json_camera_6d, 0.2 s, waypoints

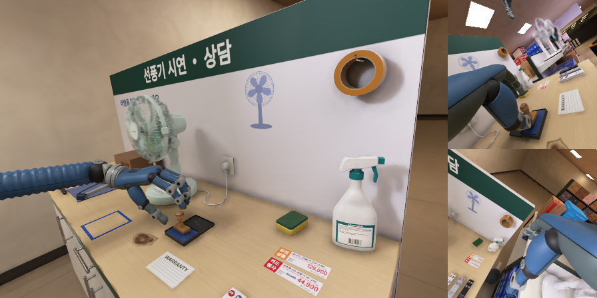R 192 -347 190, 9 97 23, 69 -23 69, 154, tips 26 -17 196, 37 167 199, 7 168 200, -22 168 194. L -176 205 725, 67 74 4, -71 62 33, 76, tips 26 -24 198, 37 -126 200, 7 -126 200, -22 -121 194. Camera 452, -9 -97 -24
{"right": {"position": [0.192, -0.347, 0.190], "rotation": [-0.722, -0.096, 0.685, 0.686, -0.232, 0.690], "gripper": 0.154, "thumb": [0.026, -0.017, 0.196], "index": [0.037, 0.167, 0.199], "middle": [0.007, 0.168, 0.200], "ring": [-0.022, 0.168, 0.194]}, "left": {"position": [-0.176, 0.205, 0.725], "rotation": [-0.219, 0.254, -0.942, -0.708, 0.623, 0.333], "gripper": 0.076, "thumb": [0.026, -0.024, 0.198], "index": [0.037, -0.126, 0.200], "middle": [0.007, -0.126, 0.200], "ring": [-0.022, -0.121, 0.194]}}

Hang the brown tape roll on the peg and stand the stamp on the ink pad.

{"right": {"position": [0.191, -0.347, 0.190], "rotation": [-0.722, -0.096, 0.685, 0.686, -0.232, 0.690], "gripper": 0.154, "thumb": [0.026, -0.017, 0.196], "index": [0.037, 0.167, 0.199], "middle": [0.007, 0.168, 0.200], "ring": [-0.022, 0.168, 0.194]}, "left": {"position": [-0.213, 0.163, 0.713], "rotation": [-0.222, 0.253, -0.942, -0.708, 0.623, 0.333], "gripper": 0.080, "thumb": [0.026, -0.021, 0.198], "index": [0.037, -0.127, 0.200], "middle": [0.007, -0.128, 0.200], "ring": [-0.022, -0.129, 0.194]}}
